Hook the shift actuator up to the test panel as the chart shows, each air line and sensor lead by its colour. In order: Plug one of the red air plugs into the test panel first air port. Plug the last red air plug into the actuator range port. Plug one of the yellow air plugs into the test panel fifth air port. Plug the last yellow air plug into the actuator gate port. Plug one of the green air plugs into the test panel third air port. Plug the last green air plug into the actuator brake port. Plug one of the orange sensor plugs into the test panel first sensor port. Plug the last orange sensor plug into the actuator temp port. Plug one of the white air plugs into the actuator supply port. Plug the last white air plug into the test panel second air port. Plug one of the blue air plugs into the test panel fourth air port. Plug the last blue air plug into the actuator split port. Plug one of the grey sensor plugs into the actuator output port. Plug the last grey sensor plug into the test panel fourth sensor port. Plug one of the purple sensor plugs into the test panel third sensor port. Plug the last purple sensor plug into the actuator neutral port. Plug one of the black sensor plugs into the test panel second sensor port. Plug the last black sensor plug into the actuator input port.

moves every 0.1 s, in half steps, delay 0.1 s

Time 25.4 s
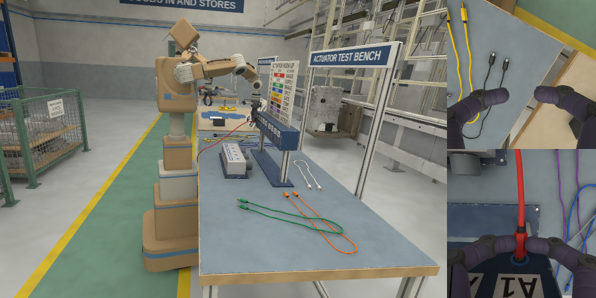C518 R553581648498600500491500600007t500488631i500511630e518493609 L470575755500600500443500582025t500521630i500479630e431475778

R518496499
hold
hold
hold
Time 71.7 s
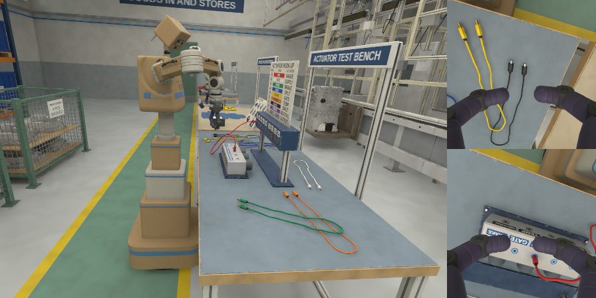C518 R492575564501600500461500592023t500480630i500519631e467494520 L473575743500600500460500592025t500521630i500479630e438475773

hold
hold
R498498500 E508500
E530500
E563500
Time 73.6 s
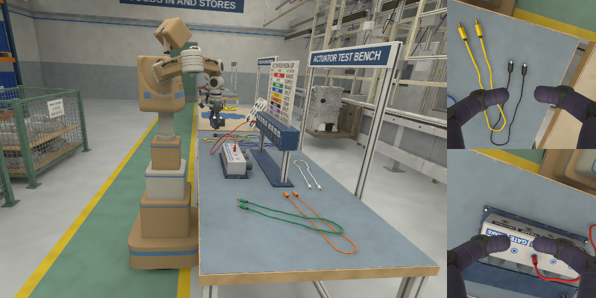C518 R492575564501600500461500592023t500480630i500519631e467494520 L473575743500600500460500592025t500521630i500479630e438475773

B512506500
B522510500
R503498505 B528513501
B529514501
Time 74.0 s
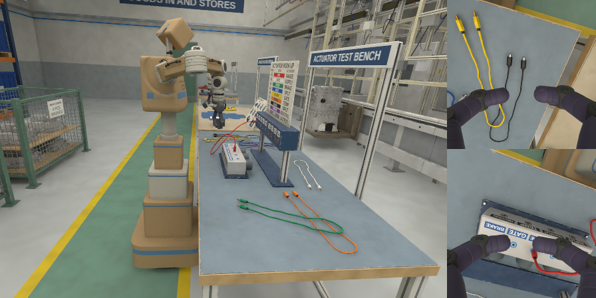C518 R498575568501600500461500592023t500480630i500519631e472494523 L479575746500600500460500592025t500521630i500479630e444475775

B525512500
B516508500
hold
hold
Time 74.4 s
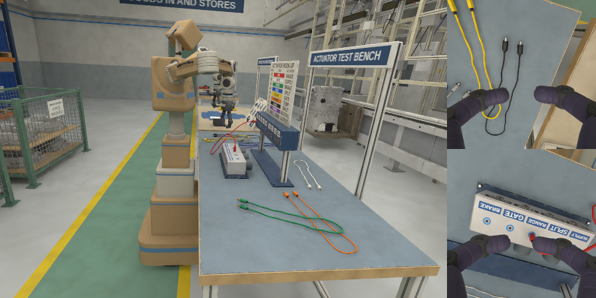C518 R507575574501600500461501592023t500480630i500519631e481494529 L487575752500600500460500592025t500521630i500479630e452475782

hold
hold
hold
hold
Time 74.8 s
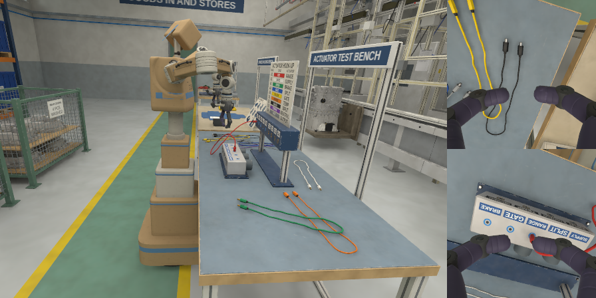C518 R507575573501600500461500592023t500480630i500519631e481494529 L487575752500600500460500592025t500521630i500479630e453475782

hold
hold
hold
hold
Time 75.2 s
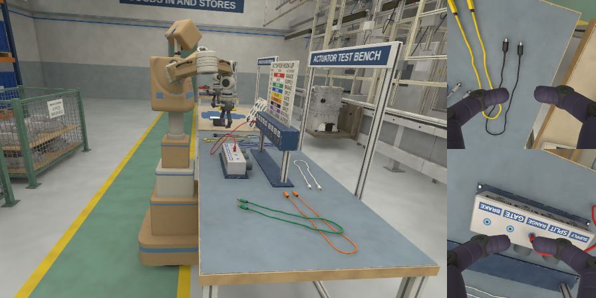C518 R507575573501600500461500592023t500480630i500519631e481494529 L487575752500600500460500592025t500521630i500479630e453475782

hold
Le505490491
Le506478484
L492498500499504499500e497480489
L468508503483526493500e447514533
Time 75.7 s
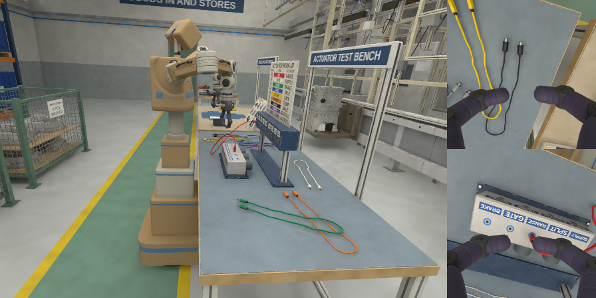C518 R507575574501600500461500592023t500480630i500519631e481494529 L487575752500600500460500592025t500521630i500479630e453473780

L444518503471550485500e392562576
L442528502469566478500e383592577
L453534498477574474500e398604557
L470534495487576472500
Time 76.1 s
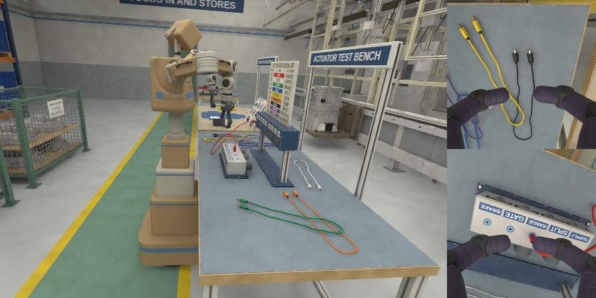C518 R506575573501600500461500592023t500480630i500519631e481494529 L478579752507598483491518598025t500521630i500479630e434483792

L478534491494574473500e450578517
L484534488501574472500
L486536485505578470500
L489538482508580470500
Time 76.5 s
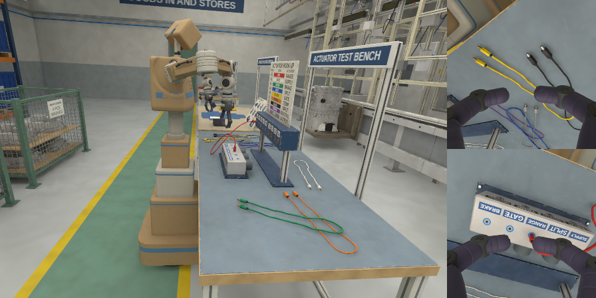C518 R507575574501600500461500592023t500480630i500519631e481494529 L474587750513594470547521586025t500521630i500479630e422500797

L490538481510578471500
L493538475512578471500
L496540472515578471500
L498538466515578474500
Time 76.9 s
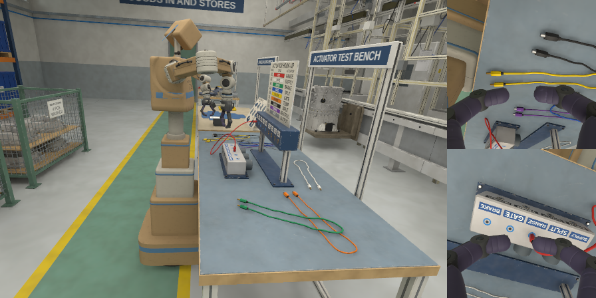C518 R507575574501600500461500592023t500480630i500519631e481494529 L473597745516593467592498538025t500521630i500479630e420518797

L498538460518580476500e530594478
L500538452521582479500e554578476
L500536446522580485500e573564472
L499538438522578490500e594562461
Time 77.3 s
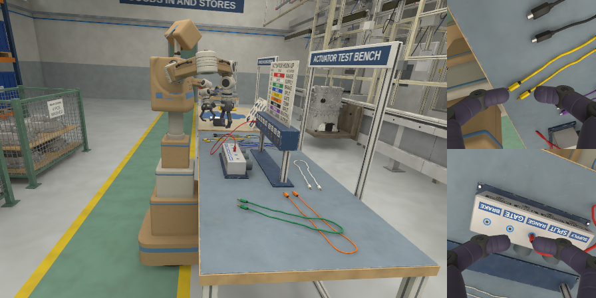C518 R507575574501600500461501592023t500480630i500519631e481494529 L473605737513595470598482487025t500521630i500479630e425532793

L499538429521576495500e616546451
L497538422520574502500e644520441
L494536425522566509500e656498424
L495538434521558513500e642492410
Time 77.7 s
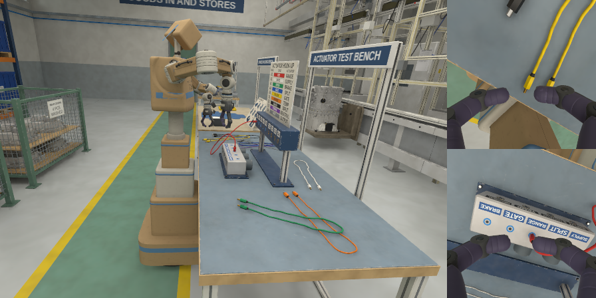C518 R507575574501600500461501592023t500480630i500519631e481494529 L473615721501598481570486430025t500521630i500479630e457541779

L495542445516544515500e608496412
L495542461512528513500e570502428
L495524479e533502460
L496506496501504501500
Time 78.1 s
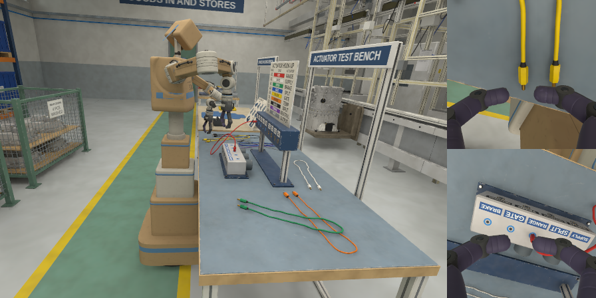C518 R507575573501600500461500592023t500480630i500519631e481494529 L472623711489599493549499413025t500521630i500479630e472541766

L496498502
hold
L497504500496498499500t500499500i500501500
L497522500488498495500t500496498i500505498e476506524
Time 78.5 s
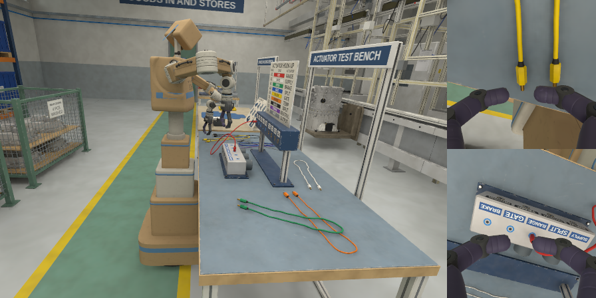C518 R507575573501600500461500592023t500480630i500519631e481494529 L472624710488599494547500412025t500521630i500479630e473541764

L496538502485498492500t500499500i500501500e462512536
L497540503485498492500t500496498i500505498
L496536504488498492500t500501501i500500501
L499530504t500498499i500505499
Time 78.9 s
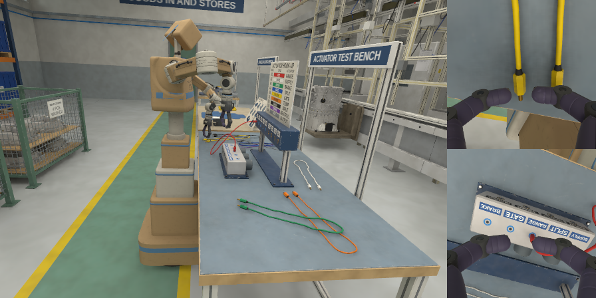C518 R507575573501600500461500592023t500480630i500519631e481494529 L472632710492598484548490413019t500518629i500483629e465544771

L497522503t500501501i500499501
Lt500500501i500499501
L497502500
Li500497502
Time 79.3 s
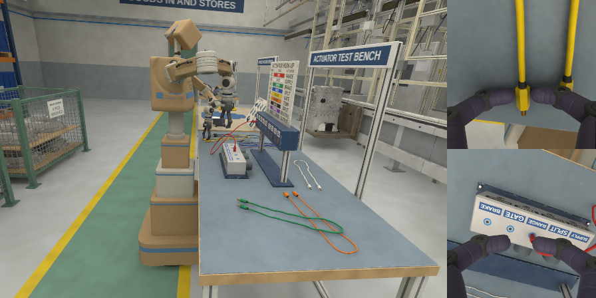C518 R507575573501600500461500592023t500480630i500519631e481494529 L472635710494598483548488413018t500518630i500484629e464546771

hold
Lt500495500i500502502
Li500503502
Lt500495500
Lt500501500i500503502
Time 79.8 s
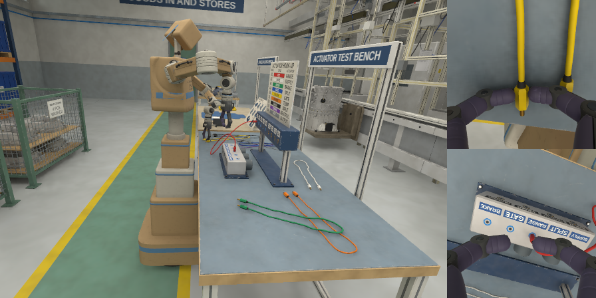C518 R507575573501600500461500592023t500480630i500519631e481494529 L472635711494598483548488413011t500514631i500487630e464546771

Lt500498498i500502499
Lt500494496i500508496
Lt500490494i500513493
Lt500492495i500511494
Lt500494497i500508497
Lt500497499i500504499
Lt500498500i500503500
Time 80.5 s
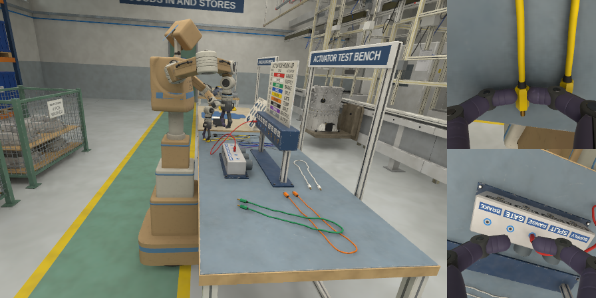C518 R507575573501600500461500592023t500480630i500519631e481494529 L472635710494598483548488413009t500514630i500488629e463546771

Lt500498499
hold
L500488500
L504452501
L514414505t500497499i500504498
L529390510t500496499i500505498e543418512
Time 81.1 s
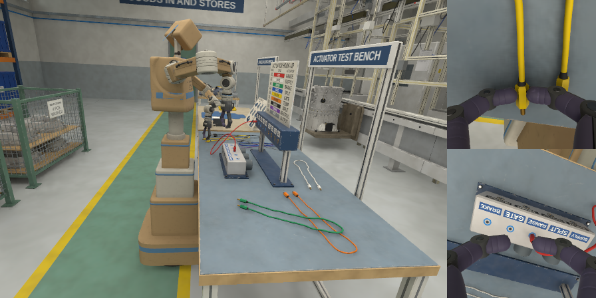C518 R507575573501600500461500592023t500480630i500519631e481494529 L472632710494598482548487413009t500513629i500488630e464544772

L542382513t500496498e551392508
L550380516500494503500t500495498i500507497e543382506
L552384514503478505500t500495497i500508496e534378501
L550390510506450508500t500494497i500509496e531384490
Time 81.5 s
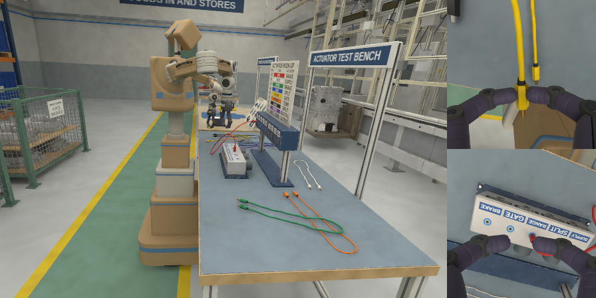C518 R507575573501600500461500592023t500480630i500519631e481494529 L482605713495598482552487415008t500512630i500488630e474518774

L548398506509426511500t500493496i500510495e520394483
L544412502509414511500e515410474
L542422498509410511500t500492496i500511494e513416474
L539432495508412509500t500492495i500512493e510430471
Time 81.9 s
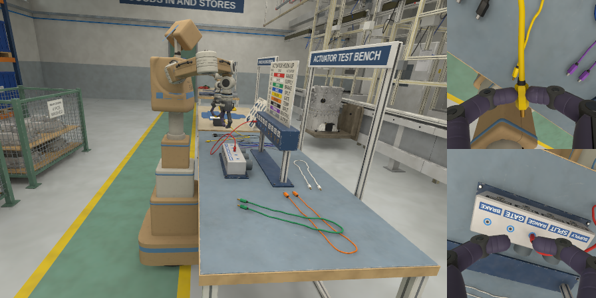C518 R507575573501600500461500592023t500480630i500519631e481494529 L492585714497599486589496454008t500512630i500488630e477497771

L539436495509412508500e509432465
L536440492507414507500t500491495i500514492e508446467
L538442491507412504500e505444464
L538442491507410504500t500490494i500515491e505448461
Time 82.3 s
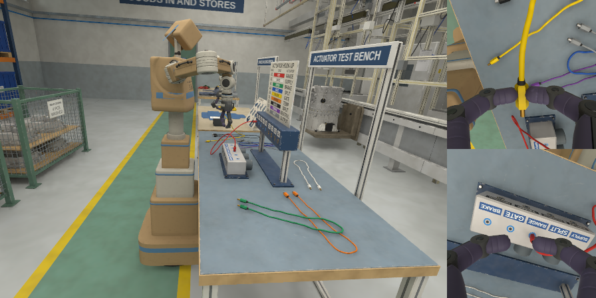C518 R507575573501600500461500592023t500480630i500519631e481494529 L501572712499600490599502516007t500512630i500488630e478484764

L539444489506410503500t500489493i500516490e503448457
L539444486504410501500e503454457
L540444488504412501500t500488492i500517489e502452453
L543444488503412500500e501458450
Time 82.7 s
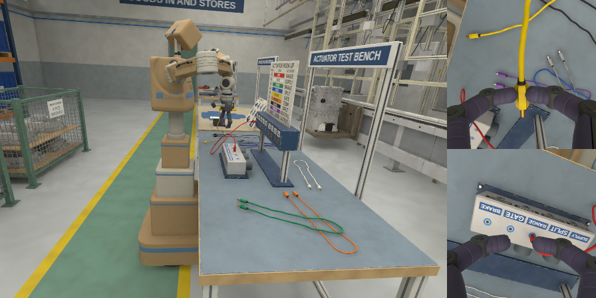C518 R507575573501600500461500592023t500480630i500519631e481494529 L509562710502600495574502568007t500512630i500488630e479476758

L546442487503412497500t500488491i500519488e500460446
L552442487503412497500e502464438
L561456485501412496500t500487491i500520487e507474429
L576496487500416494500e527508428
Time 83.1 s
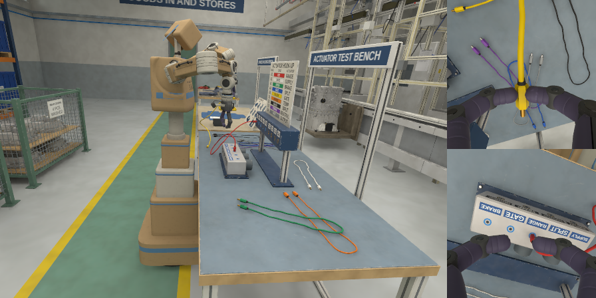C518 R507575573501600500461501592023t500480630i500519631e481494529 L521549707505600499509500600007t500512630i500488630e479466742

L572528492500432494500
L544526499501460496500
hold
Li500519487
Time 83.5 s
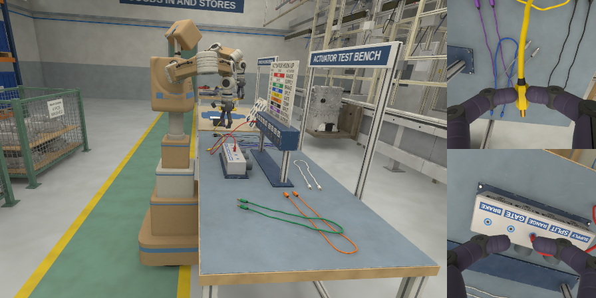C518 R507575573501600500461500592023t500480630i500519631e481494529 L533552705507600502470500595007t500512631i500488630e483471734

Lt500491494i500514492
Lt500494496i500509495
hold
L497500503
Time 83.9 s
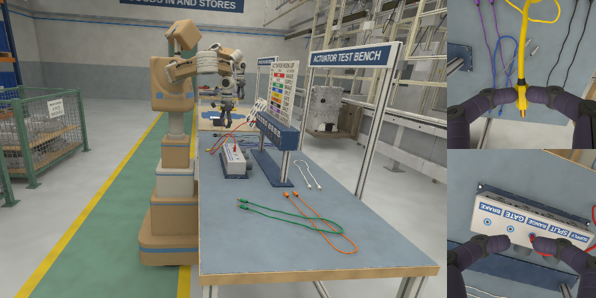C518 R507575573501600500461500592023t500480630i500519631e481494529 L533552705508600503470500595007t500512631i500488630e483471735

hold
hold
hold
hold
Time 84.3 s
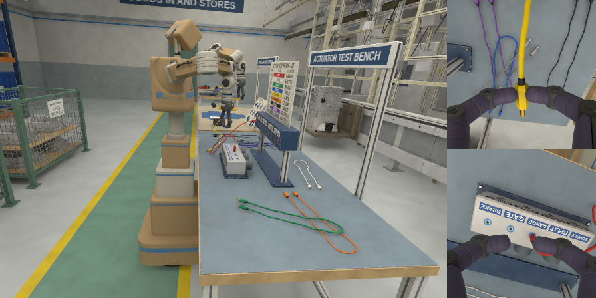C518 R507575573501600500461500592023t500480630i500519631e481494529 L533553705508600503470500595007t500512630i500488630e483471735

hold
hold
hold
B500498499
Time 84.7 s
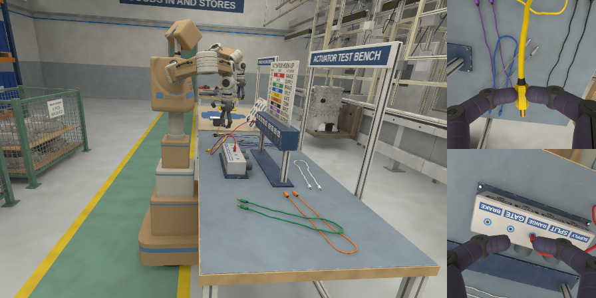C518 R507575573501600500461500592023t500480630i500519631e481494529 L533553705508600503470500595007t500512630i500488630e483471735

B500490497
B500477493
B501464488
B501453484
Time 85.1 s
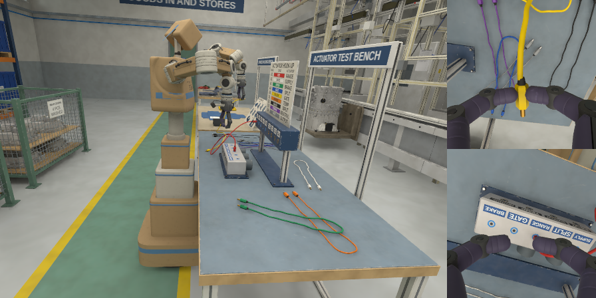C518 R506575569501600499462501593023t500480630i500519631e480494524 L534553701508600502471500596007t500512630i500488630e485471730

B500446481
B500443480
B500444481
B500449483
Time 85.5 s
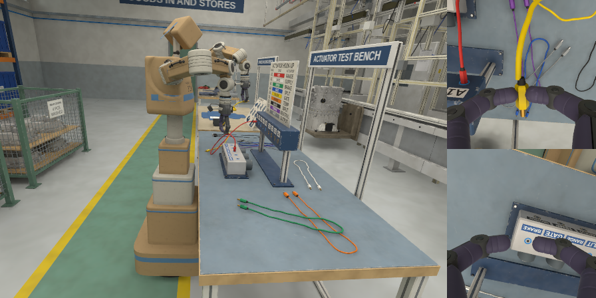C518 R503575538501600500468500595023t500480630i500519631e474494493 L539553668508600502477500597007t500512630i500488630e492471698

B500461487
B501472491
B501486495
B501490496
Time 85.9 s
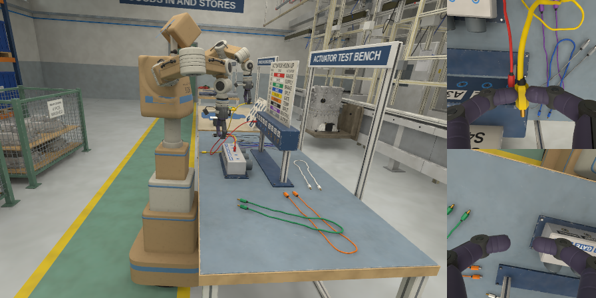C518 R501575521501600500471500596023t500480630i500519631e472494480 L541552649508600502480500598007t500512630i500488630e495471685

B502481493
L496496495499500502500 B504466488
B505454484
B506446481
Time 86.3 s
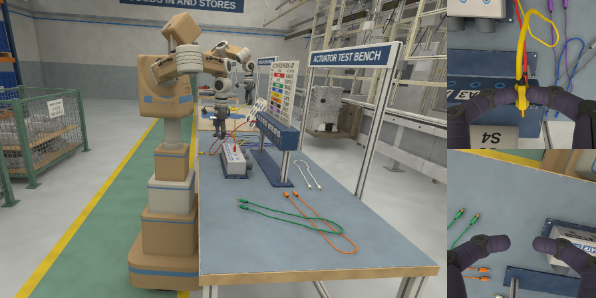C518 R500575510501600499474501596023t500480630i500519631e468495465 L543553637507600500482501598007t500512630i500488630e499471668

B507442480
B507443480
B506450482
B504461486
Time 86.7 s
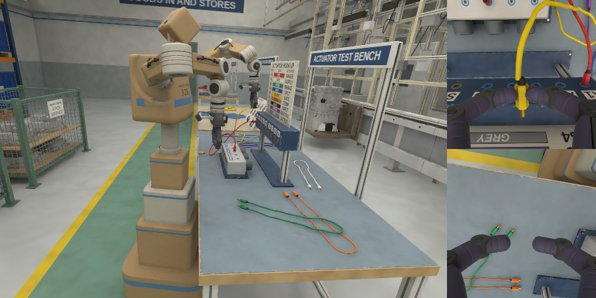C518 R496575480501600500479500598023t500480630i500519631e462494440 L547553604507600501488500599007t500512630i500488630e504471641

B503474491
hold
hold
hold
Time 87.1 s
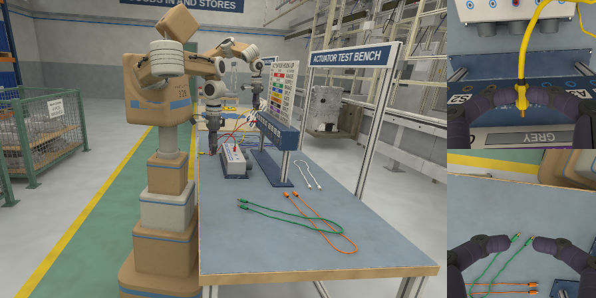C518 R494575470501600500481500598023t500480630i500519631e461494433 L548552593507600501490500600007t500512630i500488630e506471634

hold
hold
R498498496 L497496498
L498498503
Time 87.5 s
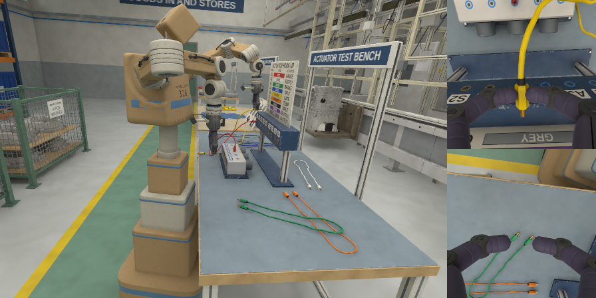C518 R494575470501600500481500598023t500480630i500519631e460494432 L548552594507600500490500600007t500512630i500488630e506471633

R499496506
hold
hold
hold
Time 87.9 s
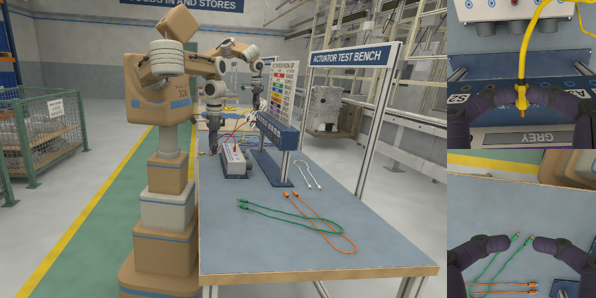C518 R495575471501600500481500598023t500480630i500519631e461494433 L548553594507600500490500600007t500512630i500488630e506471633

L497538498500500504500
L499580495499500506500
L505604496500498509500
L512602502500498509500t500493495i500510495
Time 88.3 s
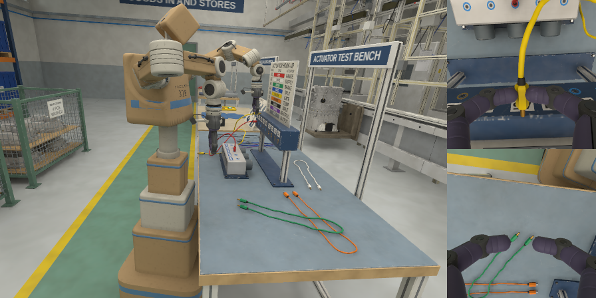C518 R494575470501600500481500598023t500480630i500519631e461494433 L548561593505600500490500600007t500512630i500488630e508476632

L519584504499500506500t500492494i500512494
R496496502 L520558505498500503500t500491493i500513492
L513528505t500490493i500515491
L502508504t500489492i500517490
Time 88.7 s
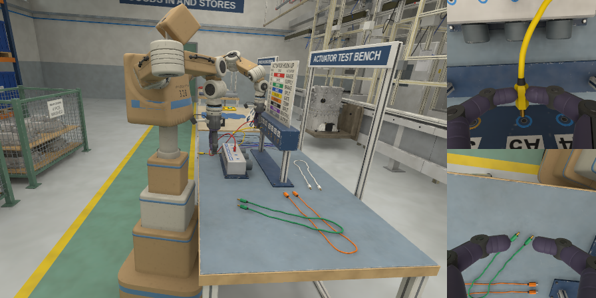C518 R495575470501600500481500598023t500480630i500519631e460494433 L553580593498600500489500599007t500512630i500488631e513490627

Lt500490493i500515491
Lt500493495i500510494
Lt500495496i500508496
hold
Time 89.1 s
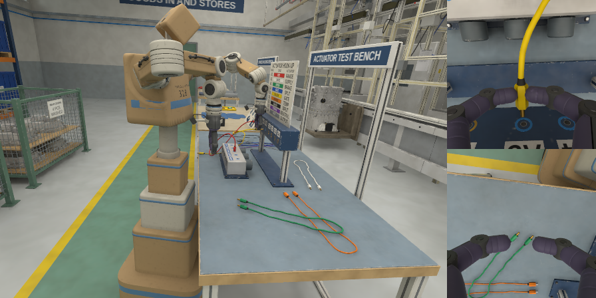C518 R494575470501600500481500598023t500480630i500519631e460494433 L553581593499600500490500599007t500512630i500488631e513490627

hold
hold
hold
L504496505502500501500
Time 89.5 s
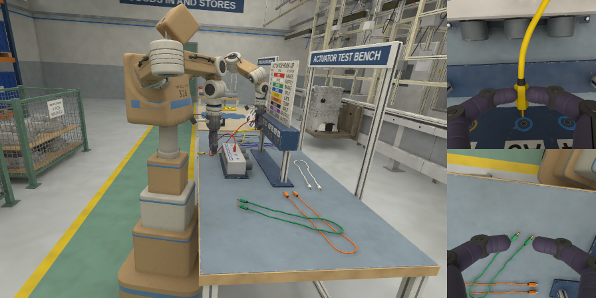C518 R495575470501600500481500598023t500480630i500519631e460494433 L553581593499600500489500599007t500512630i500488631e513490627

L513496505
L513498505
L509498505
L507498504
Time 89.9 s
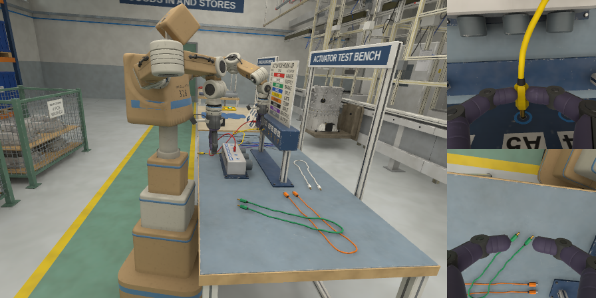C518 R495575470501600500481500598023t500480630i500519631e461494433 L556580594498600501490499599007t500512630i500488631e513492624

L505498503
hold
Lt500493496i500510495
L498496503t500492495i500511493
Lt500491494i500513492
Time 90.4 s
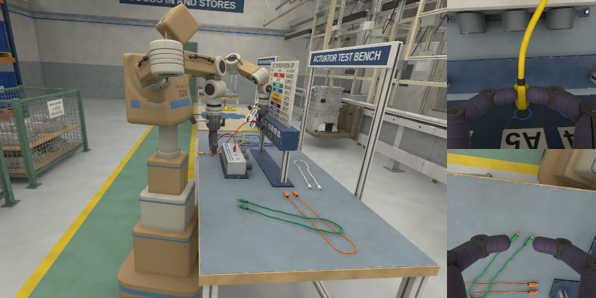C518 R494575470501600500481500598023t500480630i500519631e461494433 L557581594498600501490499599007t500512630i500488631e513492623

L500496504t500488492i500517489
L504496505t500485490i500522485
L507496504i500522484
L511496504t500484489i500523484
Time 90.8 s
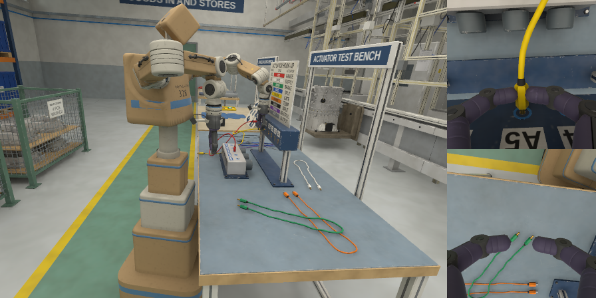C518 R494575470501600500481500598023t500480630i500519631e461494433 L557580594498600501490499599007t500512630i500488631e513493622

L513496505
L513496505
L515496506
L515496506
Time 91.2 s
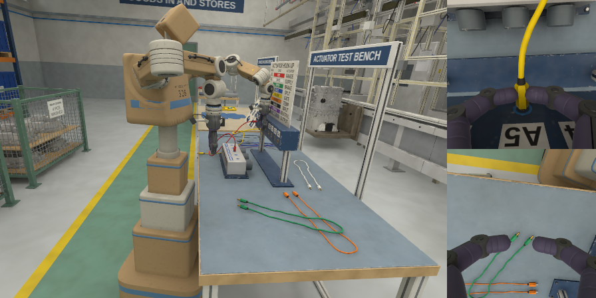C518 R494575470501600500481500598023t500480630i500519631e461494433 L559581594497600500490499599007t500512630i500489631e513495619

hold
hold
hold
L498496503
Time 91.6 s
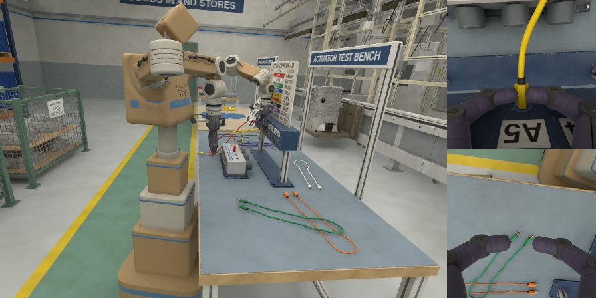C518 R494575470501600500481500598023t500480630i500519631e461494433 L560581594498600501490499599007t500512630i500489631e513495618

L491496504
L489496503
Lt500486490i500521486
Lt500489493i500516490
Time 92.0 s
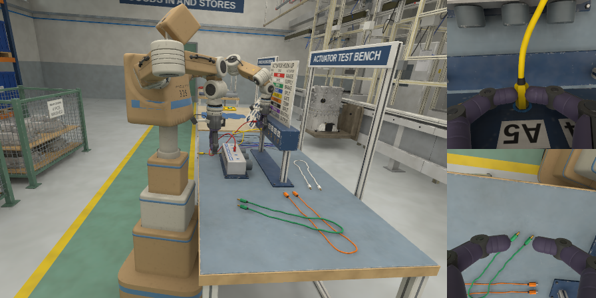C518 R495575470500600500481500598023t500480630i500519631e461494433 L560581594499600501489499599007t500512630i500489631e513494621

hold
L494496503t500488492i500518488
hold
hold
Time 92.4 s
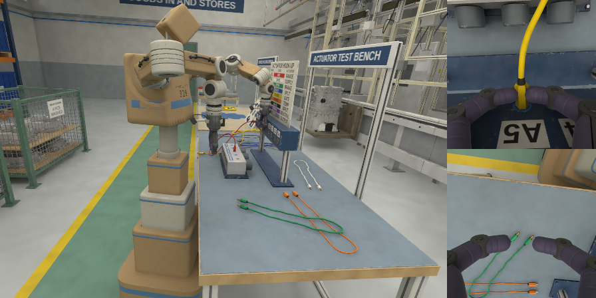C518 R495575470501600500481500598023t500480630i500519631e460494433 L560581594499600501490499599007t500512631i500489631e513494621

hold
Lt500490493i500516490
Lt500495497i500507496
Lt500501500i500499500
Lt500503500i500497500
Lt500505500i500495500
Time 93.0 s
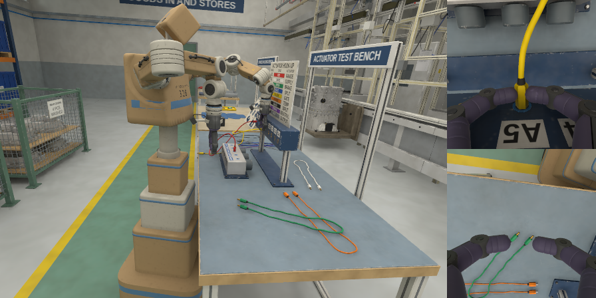C518 R495575470501600500481500598023t500480630i500519631e460494433 L560580594498600501490499599008t500512631i500488631e513494621

Lt500508500i500492500
Lt500505500i500495500
hold
hold
